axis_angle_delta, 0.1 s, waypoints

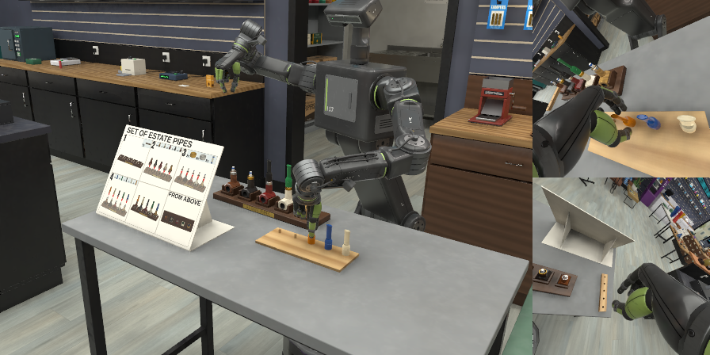R 382 -277 353, 0 0 -100, 100 0 0, 6, tips 15 32 124, 15 62 125, 7 44 74, -10 40 66, -21 39 59. L 452 299 50, 0 0 -100, 64 77 0, 33, tips 15 -23 124, 24 -70 125, 7 -70 125, -10 -40 66, -22 -39 60. Base. Camera 1250 1250 642, -53 -78 -34, -83 56 1

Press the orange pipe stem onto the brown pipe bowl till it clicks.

right position: 0.0 0.0 0.0; rotation: 0.26 -0.12 0.96 0.5; gripper: 0.6; thumb: 0.0 0.0 0.0; index: 0.0 0.0 0.0; middle: 0.0 0.0 0.0; ring: 0.0 0.0 0.0; little: 0.0 0.0 0.0
left position: 0.0 0.0 -1.2; rotation: 0.60 0.80 -0.01 0.5; gripper: 3.3; thumb: 0.0 0.0 0.0; ring: 0.0 -0.1 0.0; little: 0.0 0.0 0.0
base: 0.0 0.0 0.0
